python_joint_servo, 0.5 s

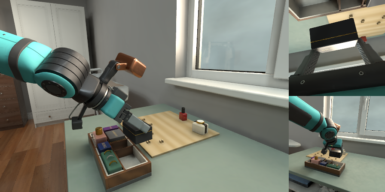R joints 9 -2 114 41 30 -55, 766 -38 123, 71 22 -67, -29 96 0, 81. Camera 685 -452 297, 24 94 -23, 97 -26 -3
arm.servo_j([0.158, -0.034, 1.983, 0.718, 0.519, -0.961])
arm.gripper.move(0.081)

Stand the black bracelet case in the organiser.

arm.servo_j([0.204, -0.070, 2.057, 0.726, 0.481, -0.968])
arm.gripper.move(0.075)
